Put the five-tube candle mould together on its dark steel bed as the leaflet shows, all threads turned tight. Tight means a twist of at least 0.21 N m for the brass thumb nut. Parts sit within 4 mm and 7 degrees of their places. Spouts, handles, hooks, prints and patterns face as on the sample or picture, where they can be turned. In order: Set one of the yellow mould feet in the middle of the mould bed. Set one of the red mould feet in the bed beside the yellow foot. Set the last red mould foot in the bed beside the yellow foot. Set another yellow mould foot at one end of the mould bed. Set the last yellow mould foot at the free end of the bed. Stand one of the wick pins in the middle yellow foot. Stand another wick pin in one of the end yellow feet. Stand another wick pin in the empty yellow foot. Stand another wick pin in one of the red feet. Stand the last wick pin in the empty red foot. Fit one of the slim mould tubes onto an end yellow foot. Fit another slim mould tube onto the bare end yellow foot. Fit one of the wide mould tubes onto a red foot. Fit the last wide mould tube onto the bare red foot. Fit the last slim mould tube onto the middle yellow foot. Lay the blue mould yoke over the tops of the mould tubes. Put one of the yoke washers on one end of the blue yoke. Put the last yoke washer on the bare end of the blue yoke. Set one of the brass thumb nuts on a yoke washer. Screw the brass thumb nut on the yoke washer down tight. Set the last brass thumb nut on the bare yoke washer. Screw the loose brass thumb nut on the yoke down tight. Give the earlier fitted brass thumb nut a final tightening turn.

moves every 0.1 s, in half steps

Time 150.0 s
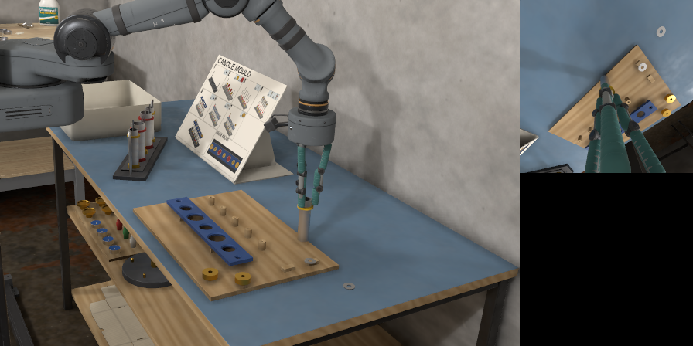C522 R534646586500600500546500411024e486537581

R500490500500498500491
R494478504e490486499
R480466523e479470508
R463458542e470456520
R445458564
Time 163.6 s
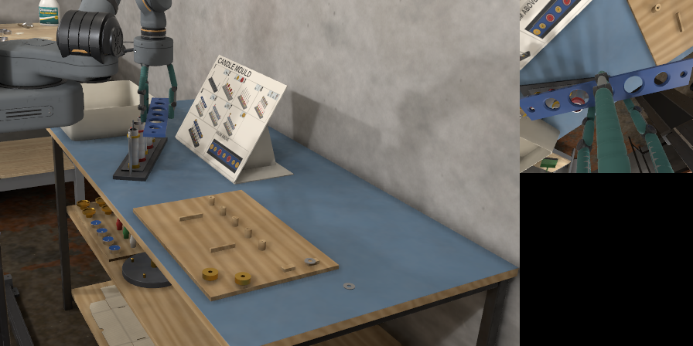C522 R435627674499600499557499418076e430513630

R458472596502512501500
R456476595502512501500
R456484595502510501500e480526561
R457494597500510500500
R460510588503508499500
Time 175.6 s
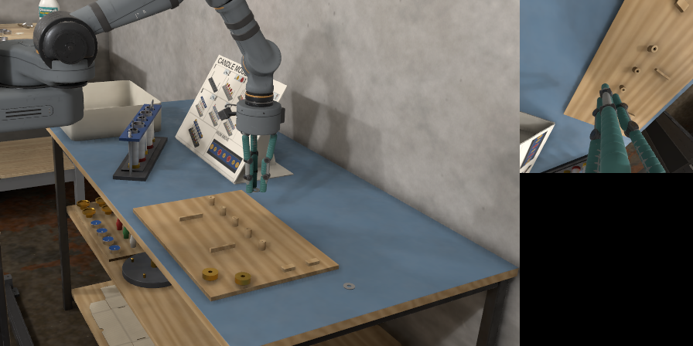C522 R504649611500600499525499403022e471530592

R445484596
R445484596502496501500
R443484595501494503500
R445482596501494503500
R445482596502494501500
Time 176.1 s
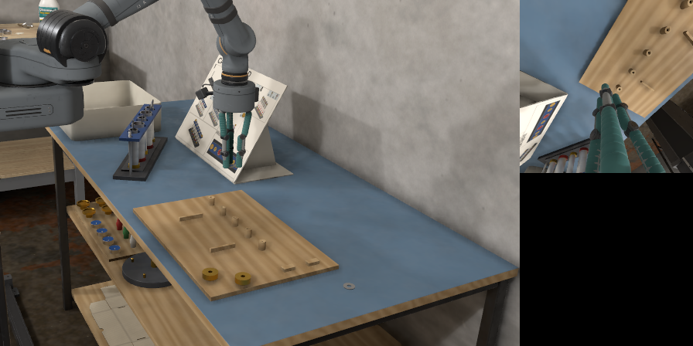C522 R489644637500600500529500404022e462526609

R445482596500494500500
R444482593500494500500
R445482596500494500500
R445484596501494503500e468504553
R445484596501494503500
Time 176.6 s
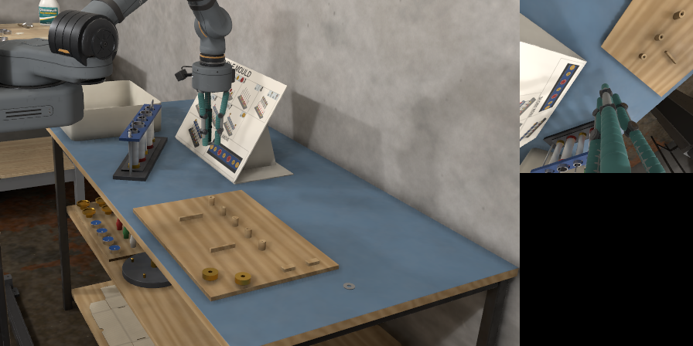C522 R475640660500600499534500406022e452524625

R444482593500494500500
R446482594500494500500
R445484596502494501500
R445484596502494501500
R446482594500494500500
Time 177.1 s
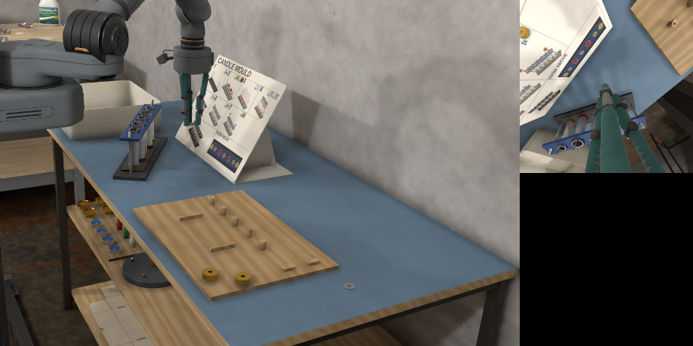C522 R460635686499600499539500408022e444526641

R445482596500494500500
R445484596
R445484596503496499500
R445482596503494499500e466520565
R443482595e465528566
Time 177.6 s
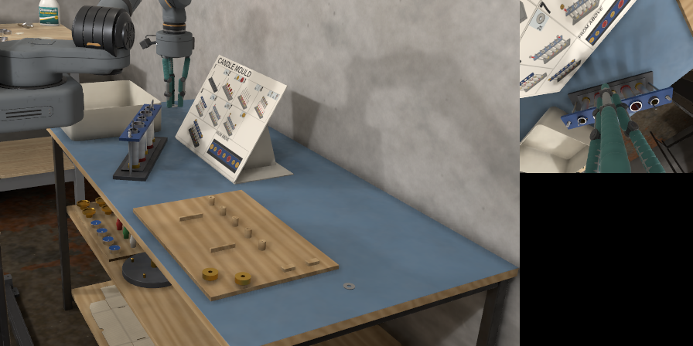C522 R443630714499600499544499410022e435530660

R445486596500496500500
R445490596502496501500
R444496597502496501500
R444502593503496499500
R449518584
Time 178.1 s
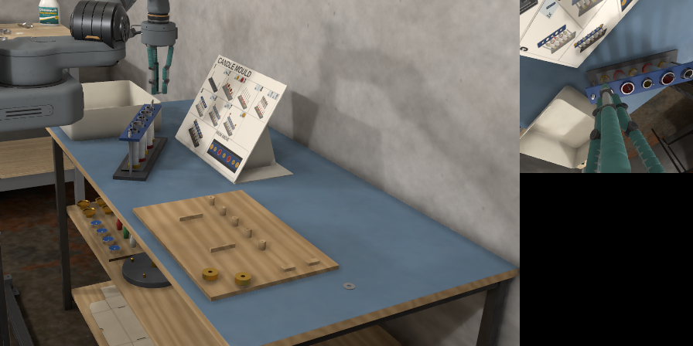C522 R428629739499600499547500412022e425539681

R458532570
R477536545
R491530520
R500516506
R500504500
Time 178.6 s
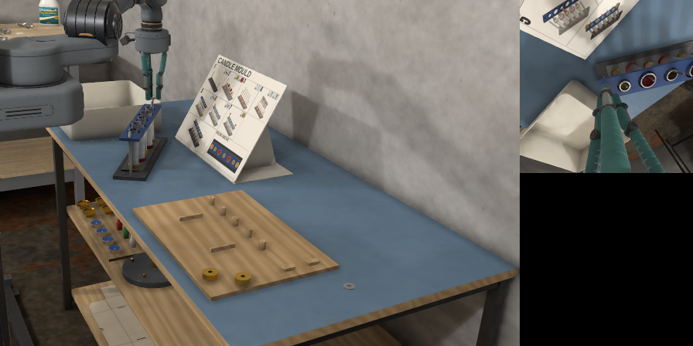C522 R423636748499600500547500412022e419548690

hold
hold
R500508500
R501514498
R501518498
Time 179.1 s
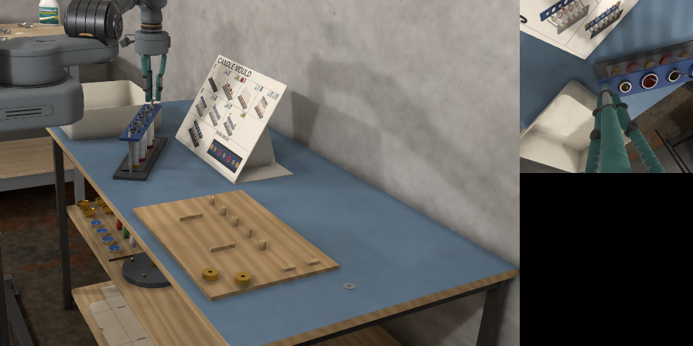C522 R423638747499600500547500412022e419549690

R500520500
R502518501
R500514500
R500508500
hold
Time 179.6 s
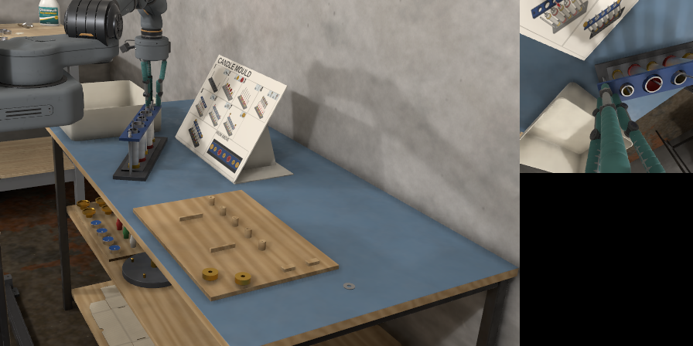C522 R423641747499600500547500412022e419551691

hold
R500500500498500499514
hold
hold
hold
hold
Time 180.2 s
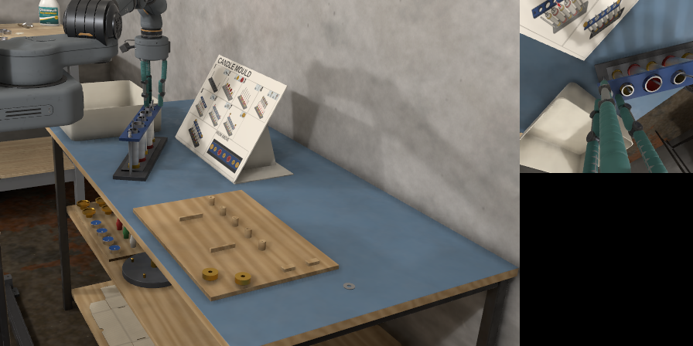C522 R423641747500600499547499412036e419551691

R500502500
hold
R500500500
R500492500
R500480500
R505462491
R513442479
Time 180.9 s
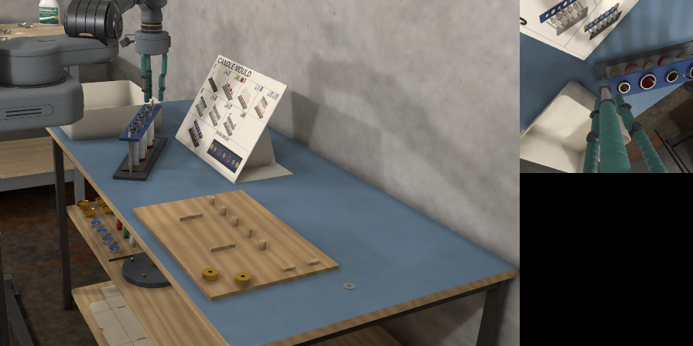C522 R424636746500600499547499412036e419548690

R529438457e527448452
R544450432
R556470413
R558486408499500502500
R559500406
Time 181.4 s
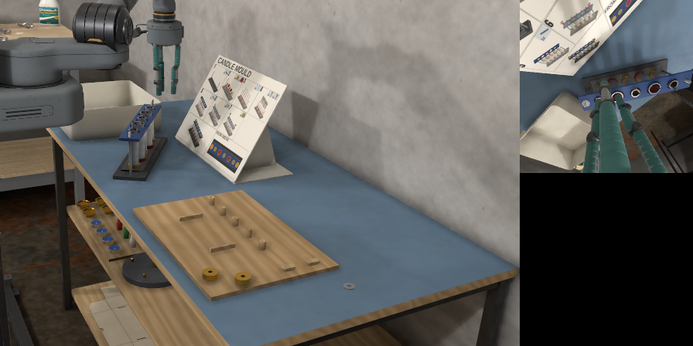C522 R437626726500600500547500412036e429534673

R558510408
R560516408
R560516408
R558518408
R558518408e533492431
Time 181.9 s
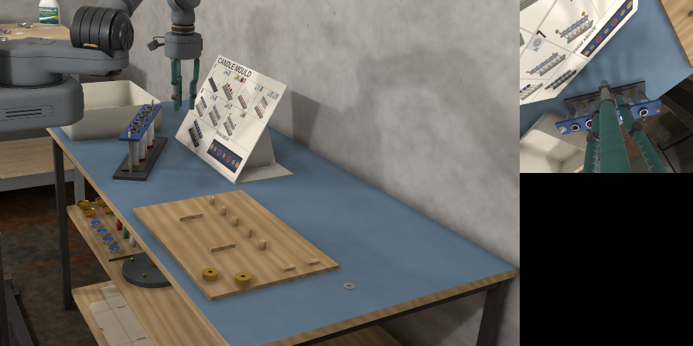C522 R453630701500600500547500412036e439527653

R560518408e534496435
R560518408
R558518408
R558518408
R558516408
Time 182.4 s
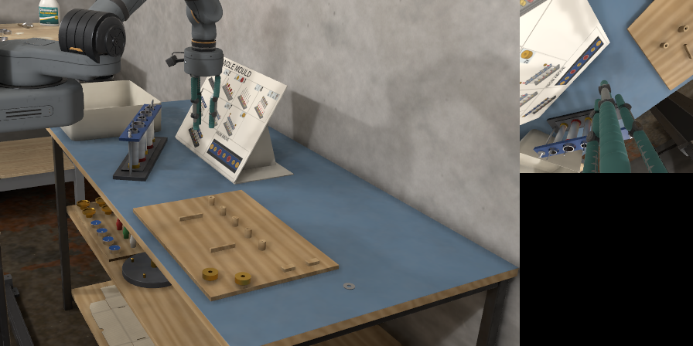C522 R469635676499600500547500412036e448525636

R560516408
R560518408
R560518408
R558518408
R560518408
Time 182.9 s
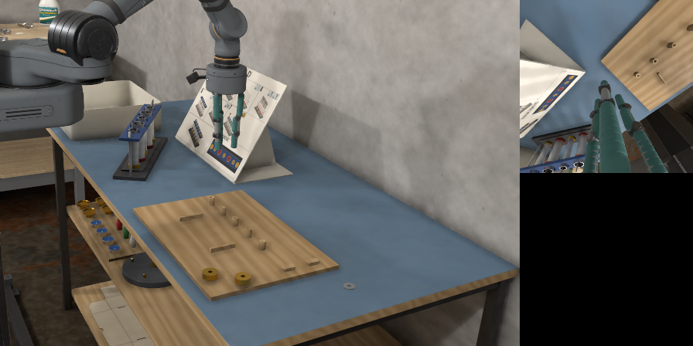C522 R486640651499600500547500412036e458524621

R558518408e532510441
R559518410e532516441
R559516410
R558518408
R560518408499500497500
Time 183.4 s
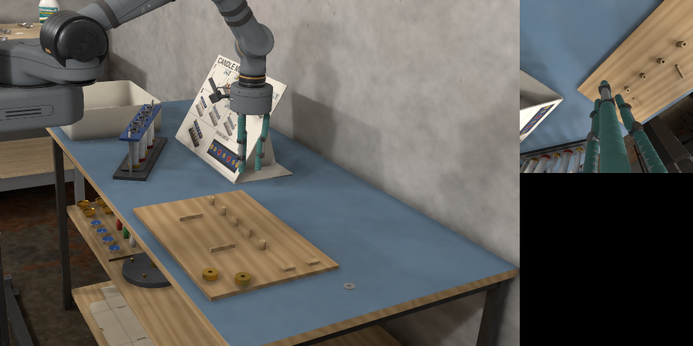C522 R500644629499600500547501412036e467528605

R560518408
R560516408
R558518408
R558518408
R560518408e528534442
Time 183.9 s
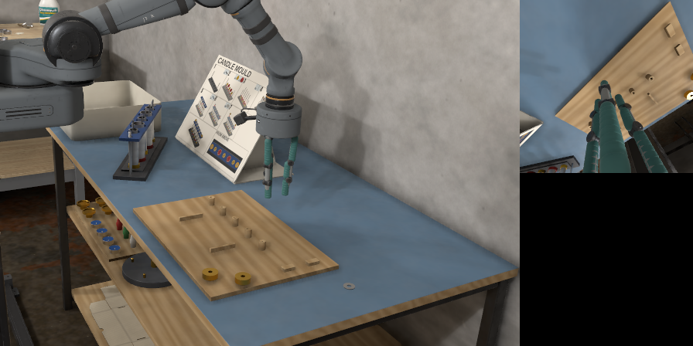C522 R518650602499600500547500412036e477534589

R559518410
R558520408
R558522414
R554524421
R542522438
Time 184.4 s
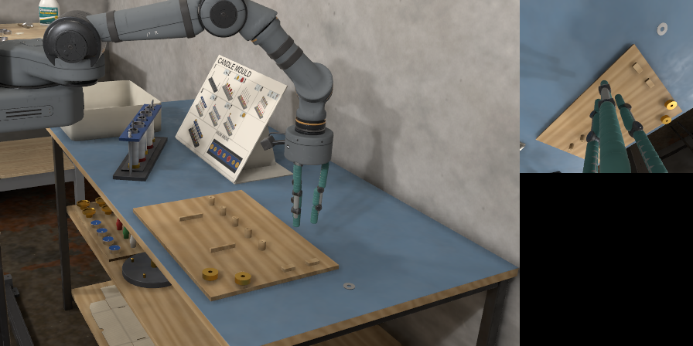C522 R533656579499600500547501412036e485545575

R527518458
R513512481
R506506494
hold
R500500500
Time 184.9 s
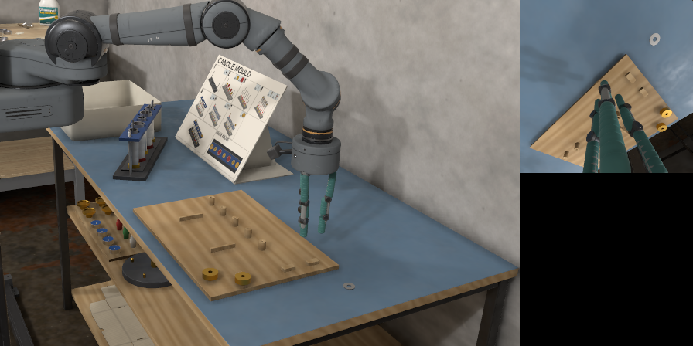C522 R536658575500600500547500412036e488550572

hold
B500496500
B500485500
B500470500
B499456500
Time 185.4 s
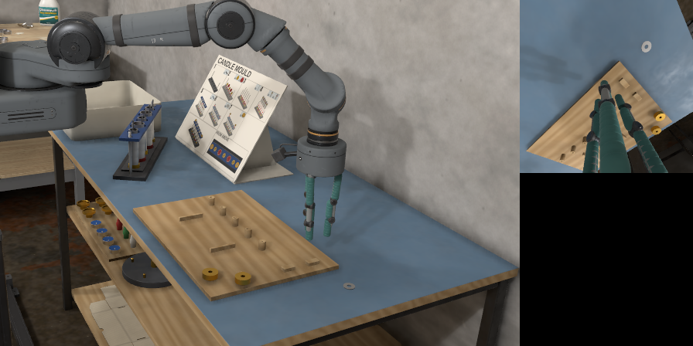C522 R540658568500600499547499412036e490550567

B499447500
B500443501
B500446501
B500454500
B500466500
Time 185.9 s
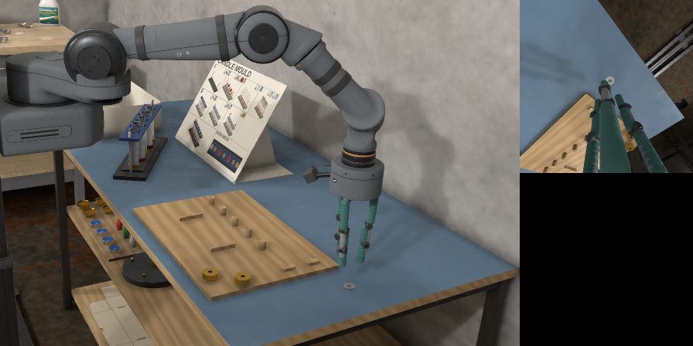C522 R554658543500600500547500412036e504550543

B500482500
hold
hold
hold
hold
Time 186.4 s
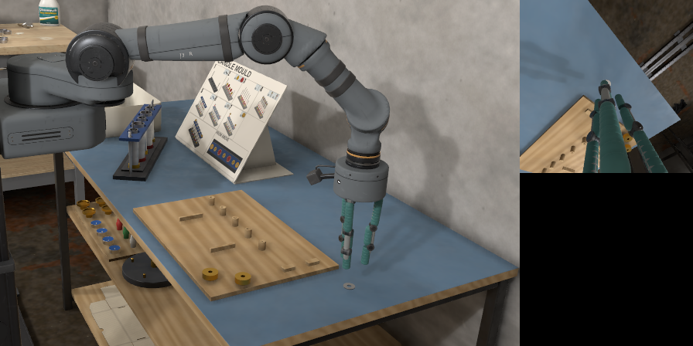C522 R555658542500600500547500412036e507550539

hold
hold
hold
R500512500
R503524499
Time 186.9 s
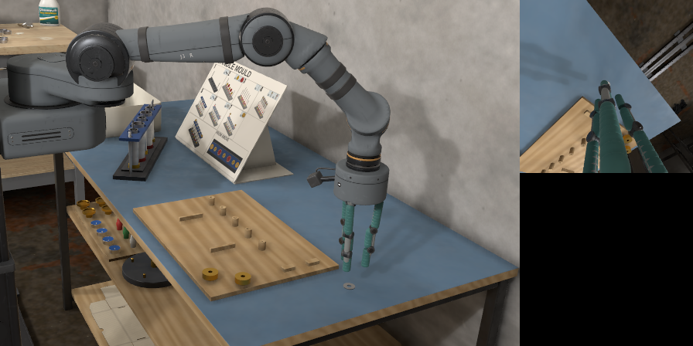C522 R555660541500600500547500412036e507550539

R502530501
R501528503
R502516501
hold
hold
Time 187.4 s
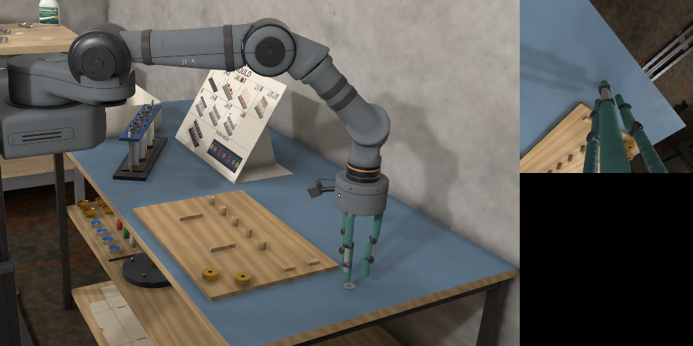C522 R556664541500600500547500412036e508555539

hold
R498508499
R498516499
R498524499
R498528499
R498526499
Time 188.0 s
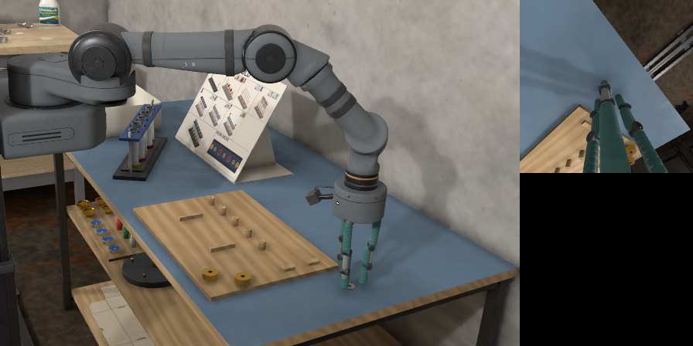C522 R555668541500600500547500412036e509558539

R500516500
R500508500
hold
hold
R500502500500500500481
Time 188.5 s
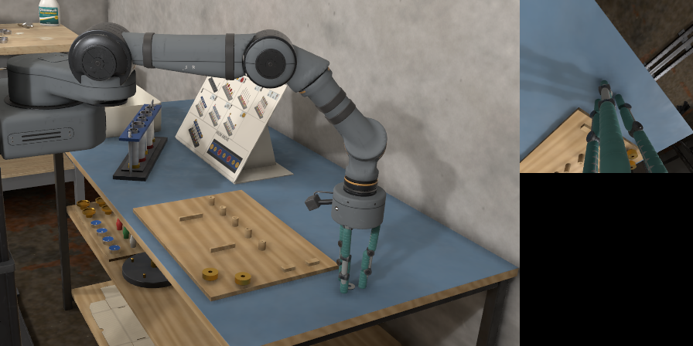C522 R555671541500600500547500412036e509560539

hold
hold
R501502498
hold
hold
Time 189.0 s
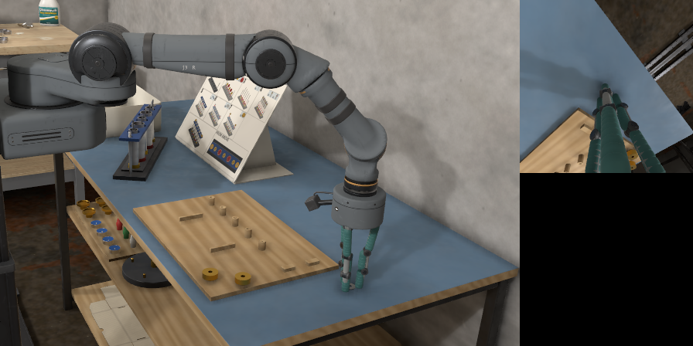C522 R555671541500600500547500412022e509560539

R500502500500500500492
hold
R500494500
R499482502
R490462511
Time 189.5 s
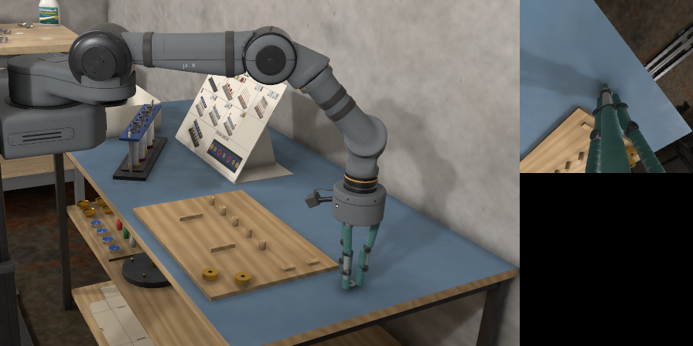C522 R555669541500600500547500412022e508558539

R470444528
R451440547
R435450563
R427462573e458442537
R424470576
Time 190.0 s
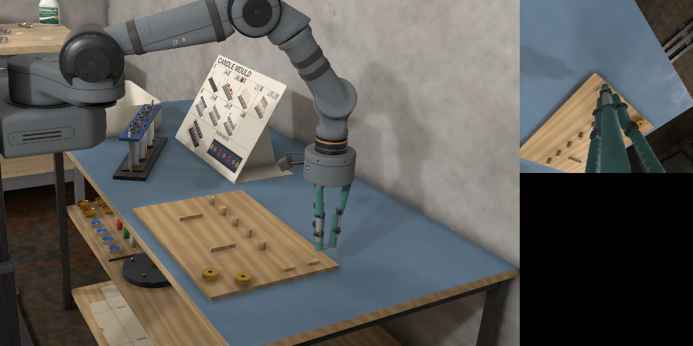C522 R539655556501600499547499412022e500540546

R422476575
R420480577
R421482579
R421484579
R422484577
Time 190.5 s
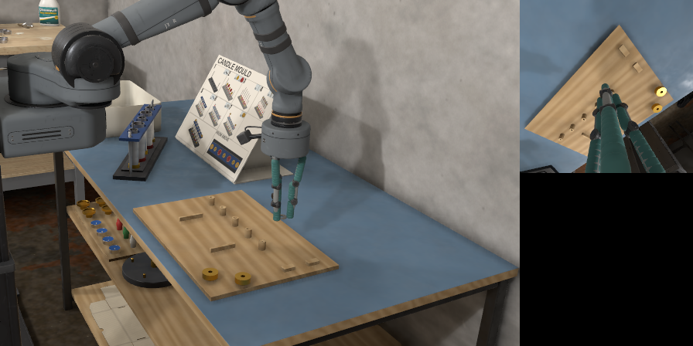C522 R518650577501600499547499412022e488528559

R422484577
R422484577
R421484579e451480551
R421484579e447484546
R420484577
